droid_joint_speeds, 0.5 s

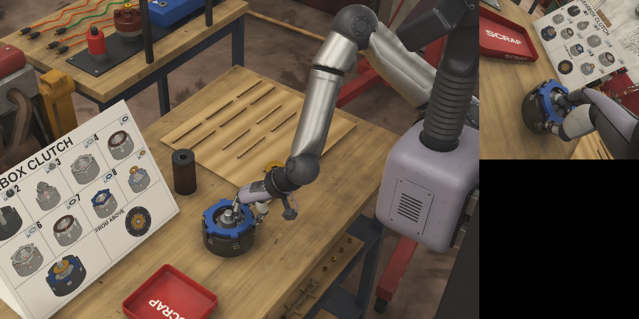R joints 130 -7 53 123 57 49 -56, 365 140 915, 4 1 -100, 92 38 4, 18, tips 14 25 104, 20 55 106, 5 55 105, -8 36 46. Torso joints 773. Base. Camera -187 890 1938, 45 -59 -67, -79 -61 0

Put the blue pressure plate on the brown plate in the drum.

[-0.01, -0.01, 0.00, -0.01, -0.01, 0.00, 0.00, 0.94, -0.005, -0.052, 0.020, 0.005, 0.033, 0.011, 0.001, 0.030, 0.013, 0.000, 0.000, 0.000, 0.000, 0.000, 0.000, 0.000]
